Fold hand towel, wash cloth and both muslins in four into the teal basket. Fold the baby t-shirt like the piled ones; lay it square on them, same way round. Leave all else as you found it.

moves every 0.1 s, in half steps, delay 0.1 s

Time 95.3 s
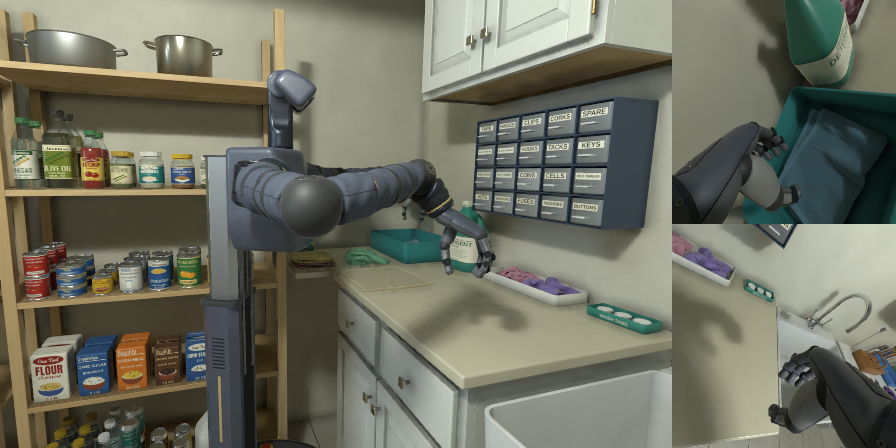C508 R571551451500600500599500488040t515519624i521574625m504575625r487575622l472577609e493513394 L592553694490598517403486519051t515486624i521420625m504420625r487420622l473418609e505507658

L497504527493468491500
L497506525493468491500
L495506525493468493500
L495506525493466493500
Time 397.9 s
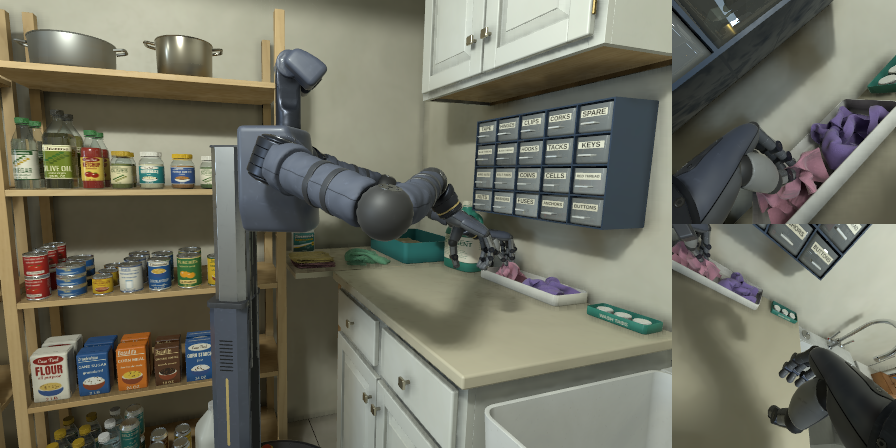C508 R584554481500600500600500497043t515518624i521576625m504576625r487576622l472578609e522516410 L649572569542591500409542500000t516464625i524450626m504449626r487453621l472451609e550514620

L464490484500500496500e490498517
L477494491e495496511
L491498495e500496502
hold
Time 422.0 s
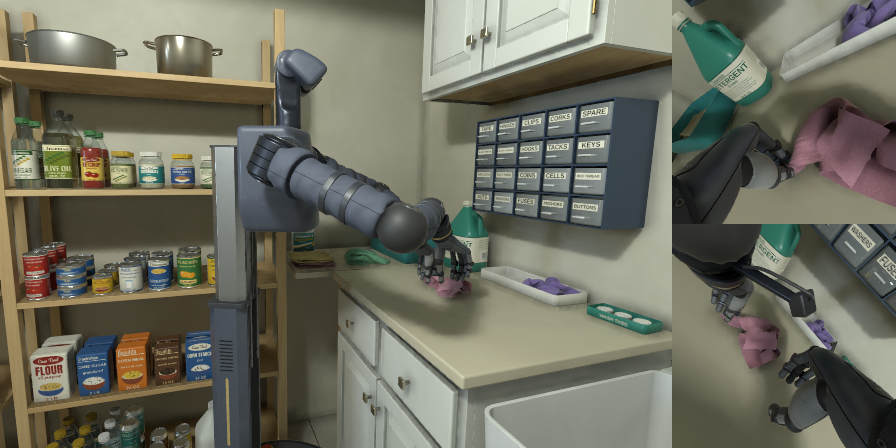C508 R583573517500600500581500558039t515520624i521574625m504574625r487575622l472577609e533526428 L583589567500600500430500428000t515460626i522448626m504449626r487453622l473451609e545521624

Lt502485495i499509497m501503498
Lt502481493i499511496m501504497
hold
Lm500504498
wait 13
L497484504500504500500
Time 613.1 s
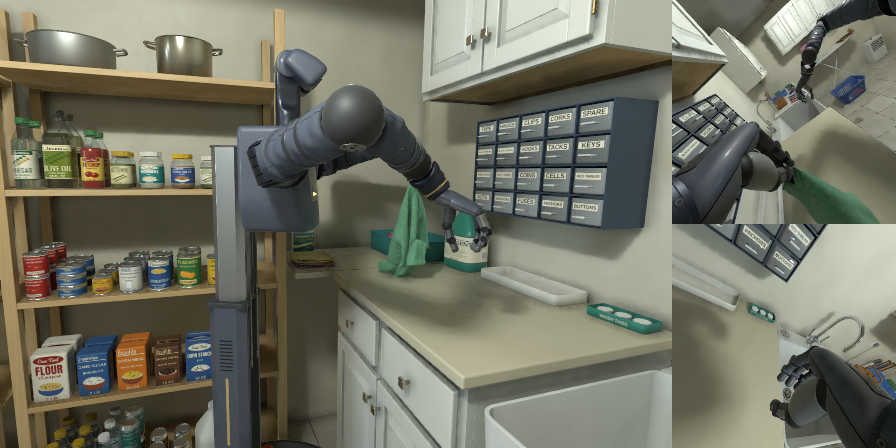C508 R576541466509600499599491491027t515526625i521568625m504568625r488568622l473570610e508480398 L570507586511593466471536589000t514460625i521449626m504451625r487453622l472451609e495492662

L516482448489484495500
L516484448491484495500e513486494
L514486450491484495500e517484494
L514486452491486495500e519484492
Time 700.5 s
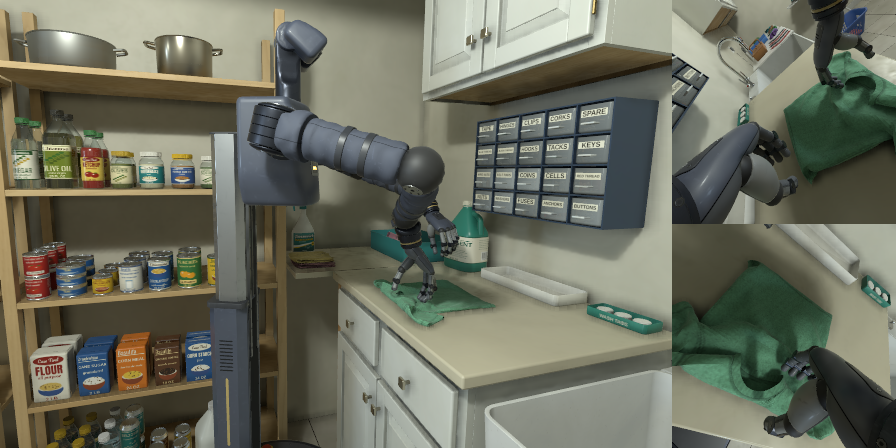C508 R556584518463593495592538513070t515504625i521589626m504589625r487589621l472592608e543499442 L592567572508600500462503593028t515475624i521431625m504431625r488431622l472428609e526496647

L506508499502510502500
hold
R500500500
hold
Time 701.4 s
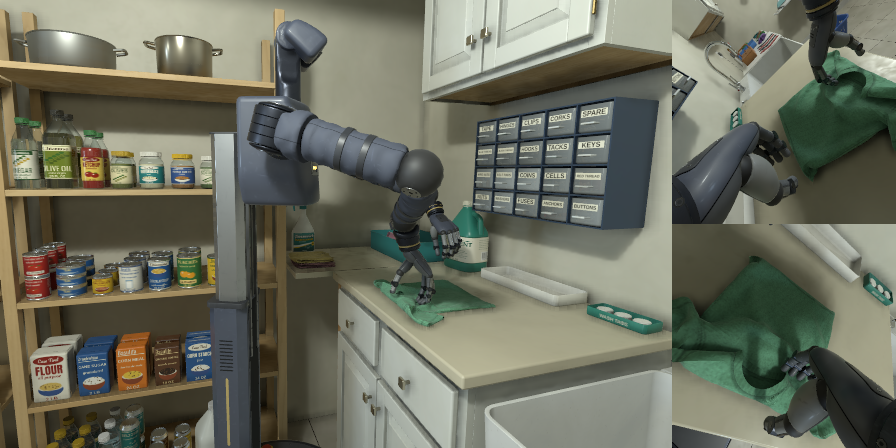C508 R554586517463593495592538513070t515504625i521589626m504589625r487589621l472592608e543500442 L594568572507600502469500595028t515475624i521431625m504431625r488431622l472428609e529496644

R475500495
R475500495
R477496495498500502500e501492496
R481492494499498506500
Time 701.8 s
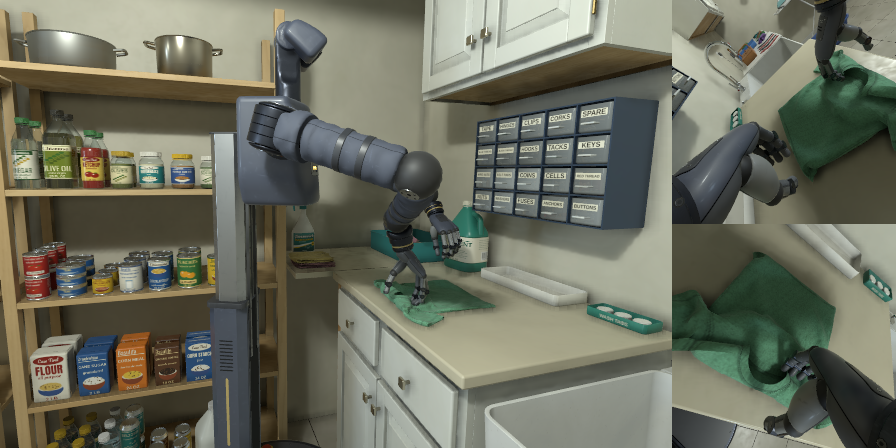C508 R549586516463593495592537512070t515504625i521589626m504589625r487589621l472592608e542501440 L593568572507600502469500595028t515475624i521431625m504431625r488431622l472428609e529496644

R483484496499496510500
R485480496499496510500
R485478496497496510500
R481480494497498508500
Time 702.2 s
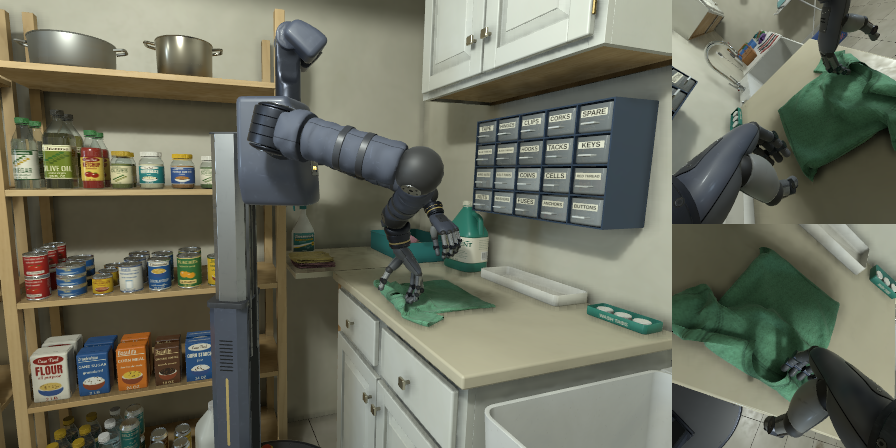C508 R545583515458590493589543514070t515504625i521589626m504589625r487589621l472592608e542499439 L593568572507600502469500595028t515475624i521431625m504431625r488431622l472428609e529496644

R477482495499498506500
R475486493500500502500
R473490493
R471494494
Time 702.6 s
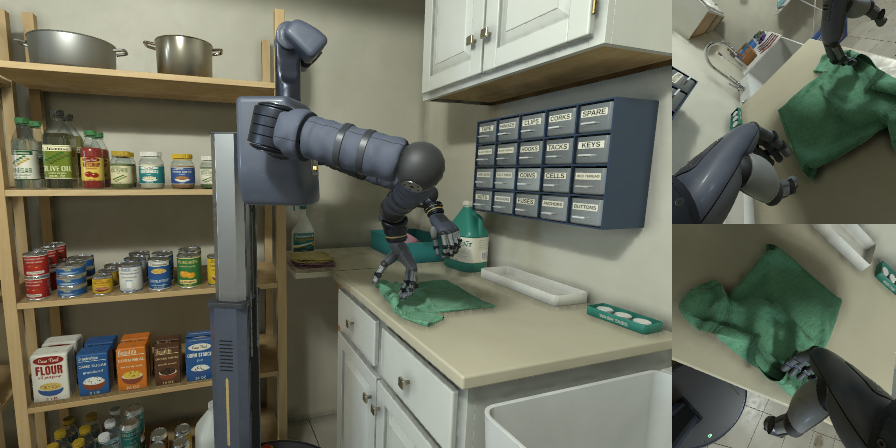C508 R540580514454588492587547515070t515504625i521589626m504589625r487589621l472592608e542497438 L593568572507600502469500595028t515475624i521431625m504431625r488431622l472428609e529496644

R471498492
R471502492
R471504492
R471506492
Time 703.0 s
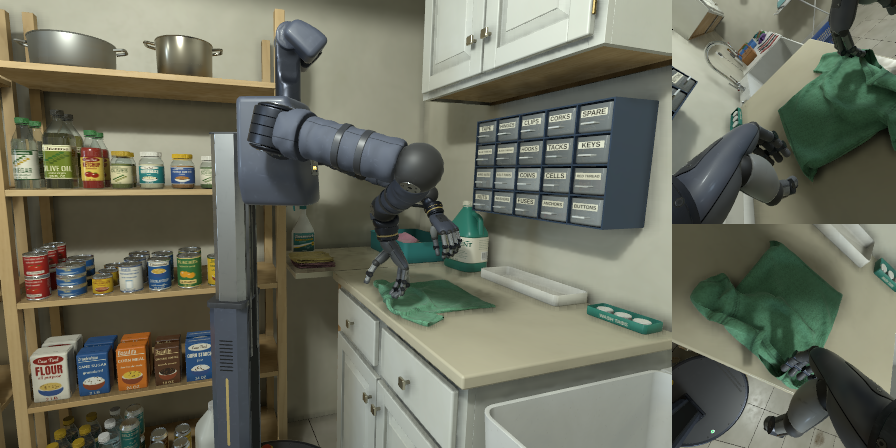C508 R534579512454589492587547514070t515504625i521589626m504589625r487589621l472592608e541498436 L593568572507600502469500595028t515475624i521431625m504431625r488431622l472428609e529496644

R473506493e498504496
R475504493e498504498
R477504493e498504496
R477506493
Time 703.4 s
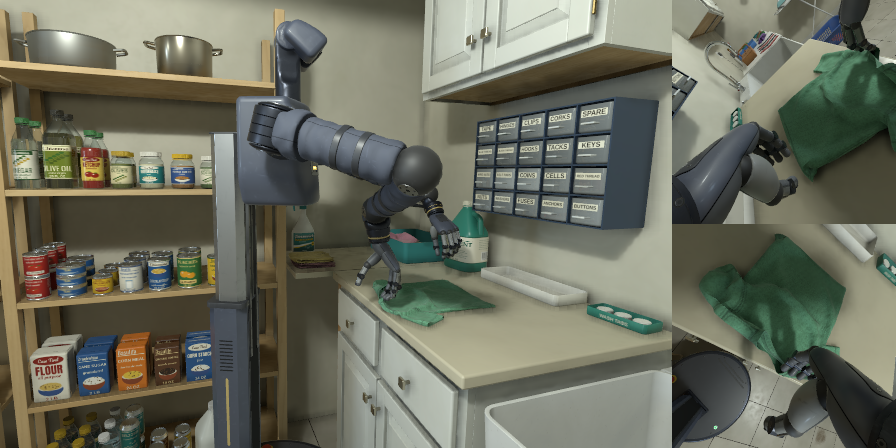C508 R528580511454588492587547514070t515504625i521589626m504589625r487589621l472592608e540499435 L593568572507600502469500595028t515475624i521431625m504431625r488431622l472428609e529496644

R477506493
R479506493
R479506493
R483506494
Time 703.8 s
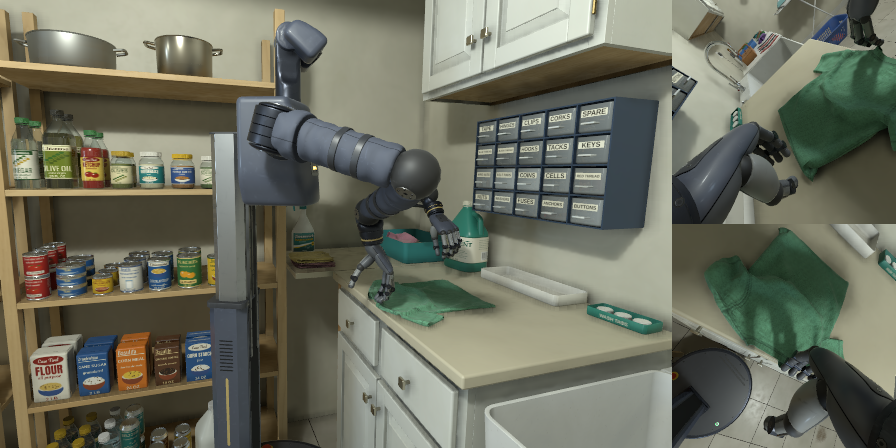C508 R524581509454588492587547515070t515504625i521589626m504589625r487589621l472592608e539501434 L593568572507600502469500595028t515475624i521431625m504431625r488431622l472428609e529496644

R490504497
hold
hold
hold
R500488504501494496500t500508500i500493500m500492500r500491500l500489501
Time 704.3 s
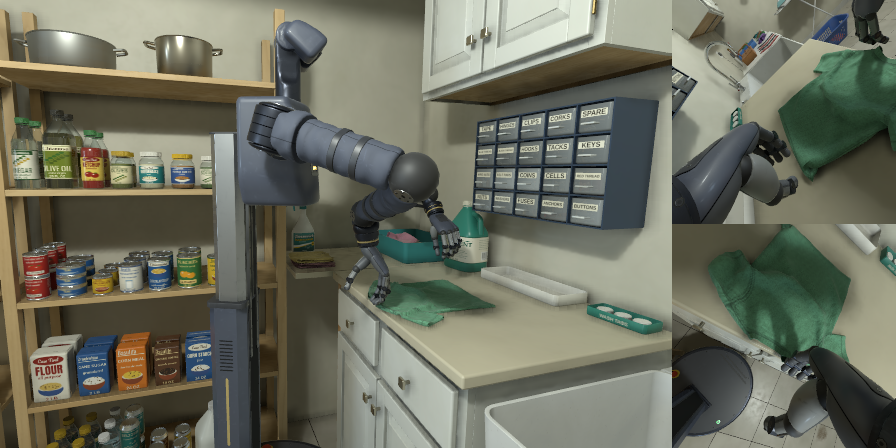C508 R521582508454588492587547514070t515504625i521589626m504589625r487589621l472592608e538502433 L593568572507600502469500595028t515475624i521431625m504431625r488431622l472428609e529496644

R503478508503490492500t500512500i500490500m500488500r500488500l500486501
R503474510504486487500t500511500i500490500m500488500r500488500l500488500
R503474512504486487500t500510500i500489500m500488500r500488500l500490500
R504474514504486485500t500510500i500489500m500495500r500495500l500496500
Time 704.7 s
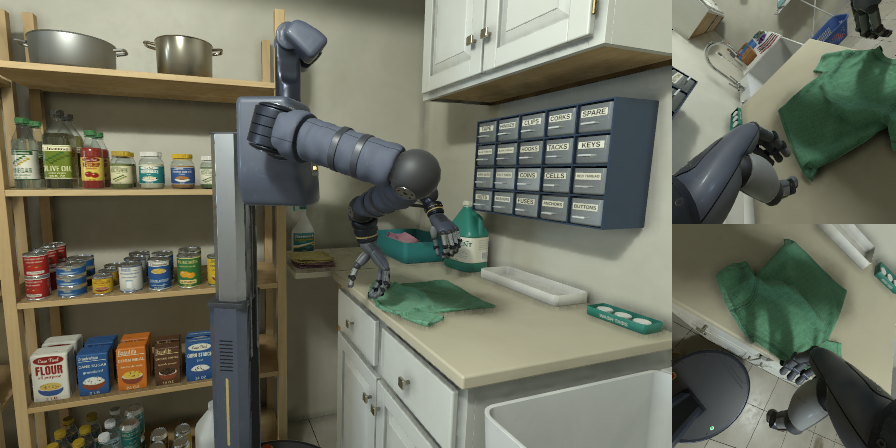C508 R522579510460591491589541521050t515514625i521580626m504578626r487578621l472578609e539500434 L593568572507600502469500595028t515475624i521431625m504431625r488431622l472428609e529496644

R504476514504484485500t500508500i500493500m500494500r500495500l500495500e512480513
R504478516504484485500t500503500i500496500m500496500r500497500l500498500e512482513
R506480517504484485500t500501499i500497499m500498499
R506484519506480487500t500506499i500495499m500498499
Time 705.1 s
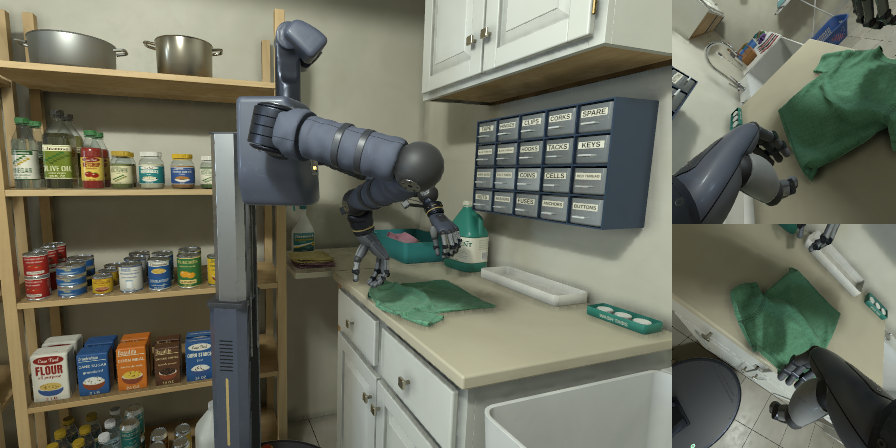C508 R523573513471595490589531533031t515524625i521570626m504570626r487571622l472572609e541497436 L593568572507600502469500595028t515475624i521431625m504431625r488431622l472428609e529496644

R506486519507478491500t500501500i499500500m500499500
R507488521507476493500i500501500
R509488525507476493500
R509488527507476493500
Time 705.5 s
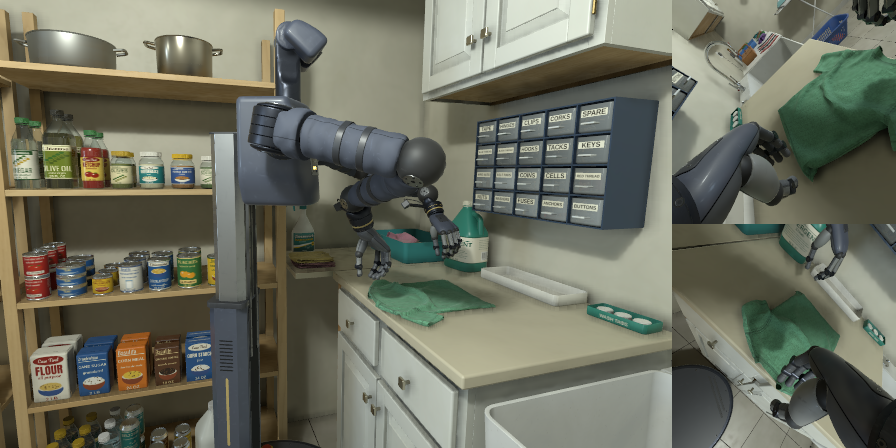C508 R525570517480597491585522548028t515526624i521568625m504569625r487569621l472571609e543495437 L593568572507600502469500595028t515475624i521431625m504431625r488431622l472428609e529496644

R510488529507474493500
R508490529507474491500e510480513
R508490531507474491500e510480517
R510490533507474493500
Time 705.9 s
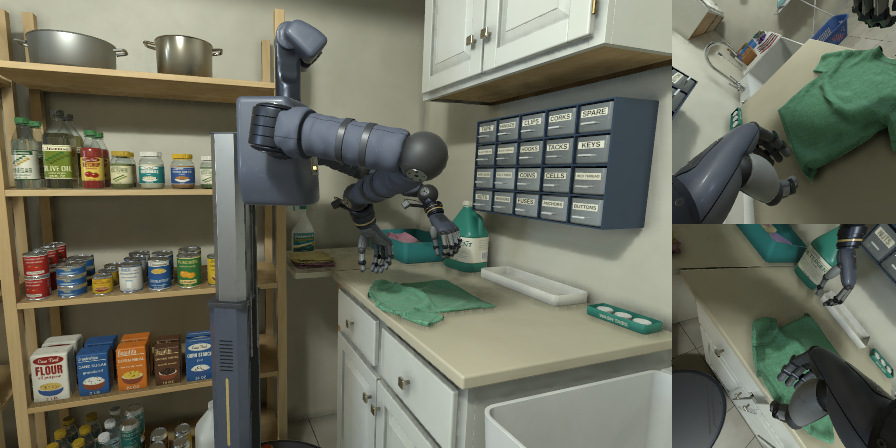C508 R527568523487599492575515564028t515525624i521568625m504568625r487569621l472571609e544491439 L593568572507600502469500595028t515475624i521431625m504431625r488431622l472428609e529496644

R510492533507474493500
R510494533507474493500
R508494533507472493500
R510494533507472493500
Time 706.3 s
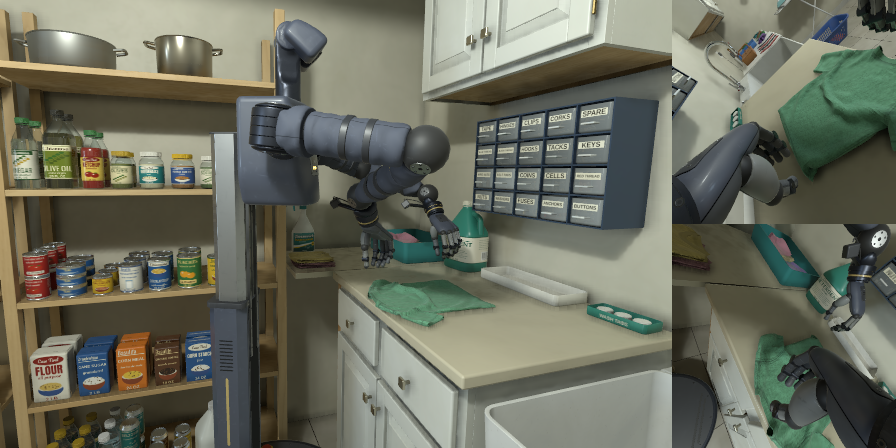C508 R530566531494600495562507578028t515525624i521568625m504568625r487569621l472571609e546489443 L593568572507600502469500595028t515475624i521431625m504431625r488431622l472428609e529496644

R510496533507474493500
R510500533507474495500
R510500531504472498500
R512500531502472498500e506490519
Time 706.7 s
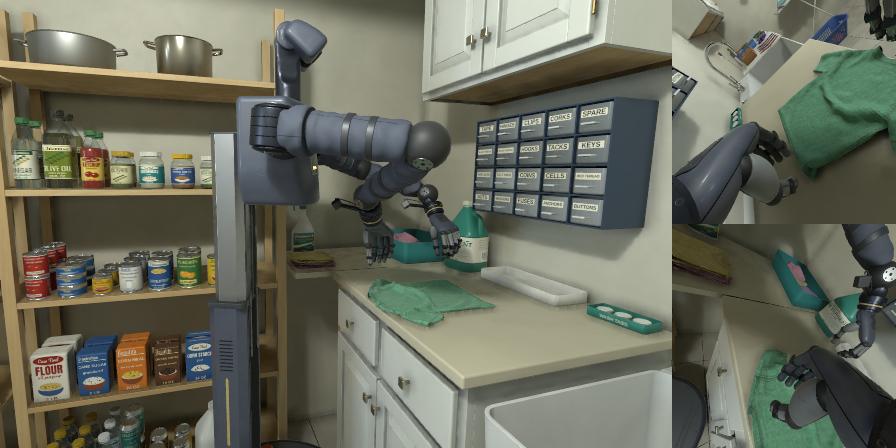C508 R532566538499600500544501590028t515525624i521568625m504568625r487569621l472571609e547486446 L593568572507600502469500595028t515475624i521431625m504431625r488431622l472428609e529496644

R512500533502474500500e504502516
R510502531500474500500e505502522
R510500529500474500500e505496526
R510502529500474500500e506494530
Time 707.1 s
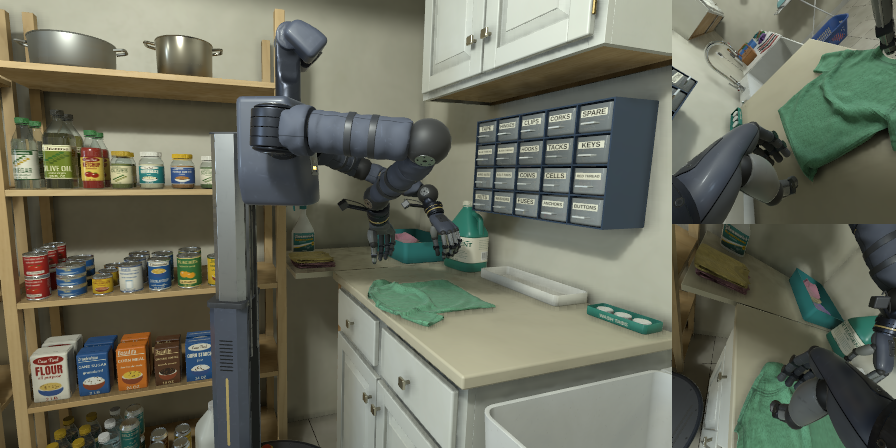C508 R535566545500600500525500597028t515525624i521568625m504568625r487569621l472571609e549484451 L593568572507600502469500595028t515475624i521431625m504431625r488431622l472428609e529496644

R510502529500474500500e506492532
R510502529500474500500e506492530
R510502529502476500500e506488530
R509504527502478500500e504494534
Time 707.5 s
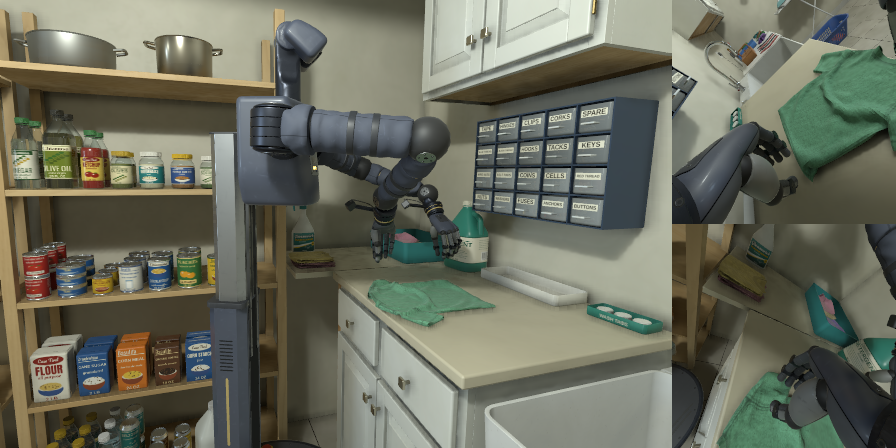C508 R537566552500600500506500600028t515525624i521568625m504568625r487569621l472571609e550483457 L593568572507600502469500595028t515475624i521431625m504431625r488431622l472428609e529496644

R509504525500478500500e503500526
R509504525500478500500e501514522 L500498500
R509504523500480500500e500524514
R507504521500482500500e498532512
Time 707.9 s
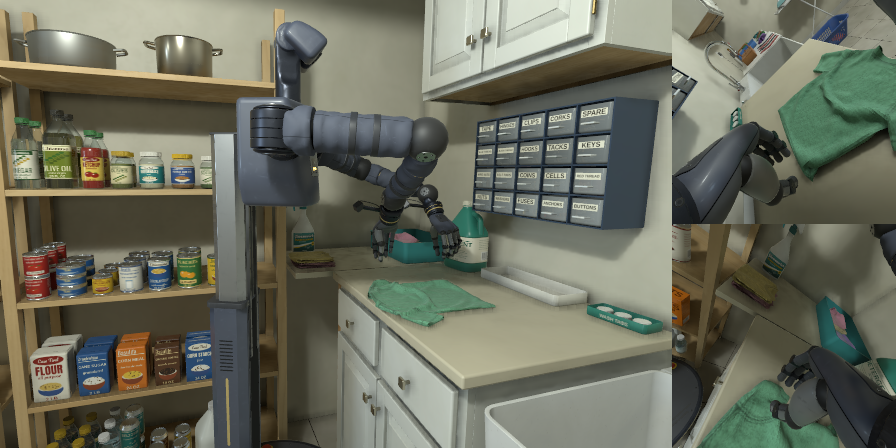C508 R539567558500600500489500599028t515525624i521568625m504568625r487569621l472571609e551483463 L593568572507600502469500595028t515475624i521431625m504431625r488431622l472428609e529497645

R506506517500484500500
R503502512500490500500
hold
hold
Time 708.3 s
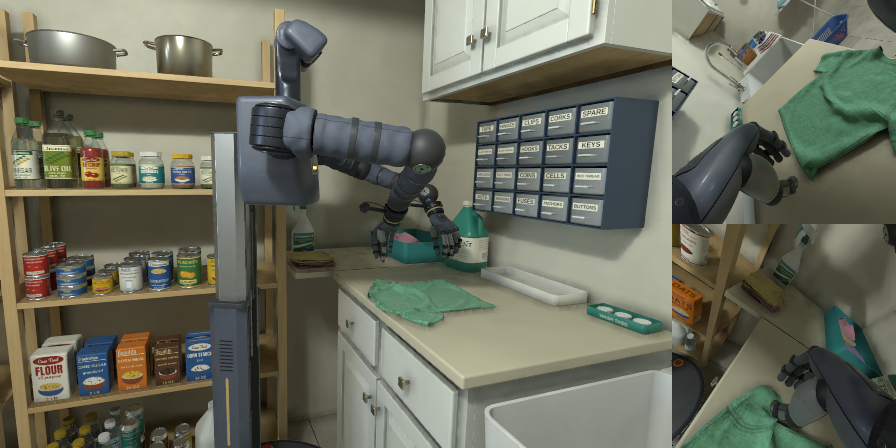C508 R540568561499600500478500598028t515525624i521568625m504568625r487569621l472571609e550488466 L594568572507600502469500595028t515475624i521431625m504431625r488431622l472428609e529496644

hold
R500512504502498500500t500503500m500499500r500498500l500498500 L500512500t500499500i500501500r500502500l500502500
R501526510t501507498i500497499m500498499 L500524500500500502500t500494499i500503500m500501500
R502534516500498500500t500503500i500499500m500499500e494540515 L500534498499500504500t500499500i500501500m500501500
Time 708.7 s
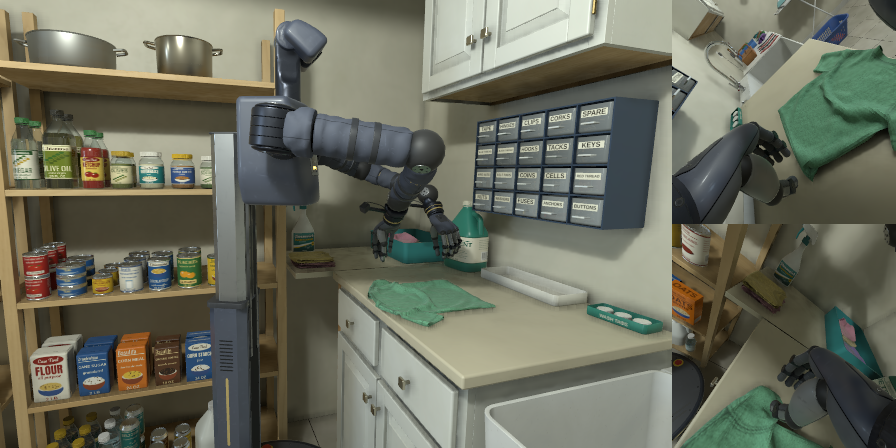C508 R540569562500600500477500597028t515525624i521568625m504568625r487569621l472571609e550489466 L593569572507600502469500595028t515475624i521431625m504431625r488431622l472429609e529497644

R504536518500496498500t500506499i500497500m500498500e489552511 L502536498499500504500t500494499i500503499m500502500
R502538518t500509498i499496499m500497499e485562510 L502540500499500504500t500501500i500501500m500501500
R500540518500498500500t500497500i500500501m500499500e481562512 L502540498499500504500t500495499i500503499
R500540518500496500500t500494501m500501500e479560513 L500540498t500503501i500498501
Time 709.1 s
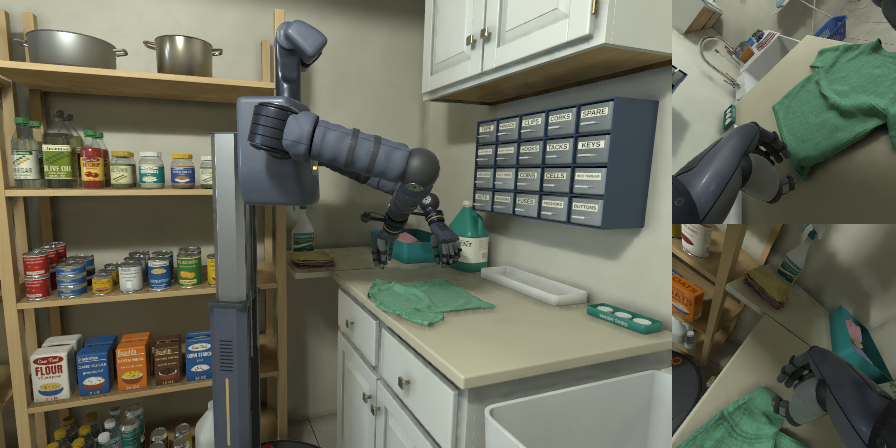C508 R541577566500600500475500597017t515533623i521565625m504566625r487567621l472570609e548500469 L594577572503600501469500595021t515470623i521434625m504433625r488433622l472430609e530501642

R502538516i500502501e479554513 L500538498498500502500t500499500i500499500m500501500
R504534514500498498500e477552511 L500534500499500504500t500504501i500499501
R502528514500498498500e477546511 L502528498
R501516508 L500516498
